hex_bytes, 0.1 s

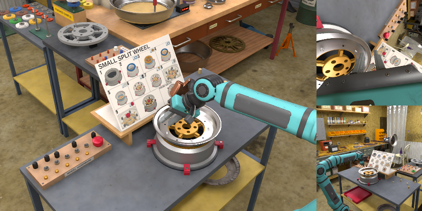R 47 815 985, -59 79 18, -80 -56 -20, 27. Base. Camera 986, 1 60 80, 100 -2 0

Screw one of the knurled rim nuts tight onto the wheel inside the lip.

7EE91F8B487E85D76CBB1800800800
